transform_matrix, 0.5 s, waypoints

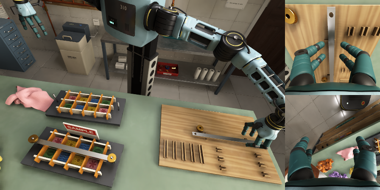R 383 -359 1097, 0 0 -100, 0 100 0, 112, tips 19 -66 131, 19 66 131, -19 66 131, -19 -66 131. L 131 784 910, 0 -1 -100, 87 49 0, 38, tips 19 27 131, 19 -27 131, -19 -27 131, -19 27 131. Base. Camera 677 536 1500, -56 -35 -75, -60 80 7
right matrix: -1.000 0.001 -0.002 0.383 0.001 1.000 0.000 -0.359 0.002 0.000 -1.000 1.097; gripper: 0.112; thumb: 0.019 -0.066 0.131; index: 0.019 0.066 0.131; middle: -0.019 0.066 0.131; ring: -0.019 -0.066 0.131
left matrix: -0.494 0.869 0.005 0.131 0.869 0.494 -0.006 0.784 -0.007 0.001 -1.000 0.910; gripper: 0.038; thumb: 0.019 0.027 0.131; index: 0.019 -0.027 0.131; middle: -0.019 -0.027 0.131; ring: -0.019 0.027 0.131
base: 0.000 0.000 0.000

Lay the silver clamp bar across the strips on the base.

right matrix: -1.000 0.000 -0.002 0.383 0.000 1.000 0.000 -0.359 0.002 0.000 -1.000 1.097
left matrix: -0.494 0.869 0.002 0.155 0.869 0.494 0.000 0.739 -0.001 0.002 -1.000 0.898; gripper: 0.028; thumb: 0.019 0.023 0.131; index: 0.019 -0.022 0.131; middle: -0.019 -0.023 0.131; ring: -0.019 0.022 0.131
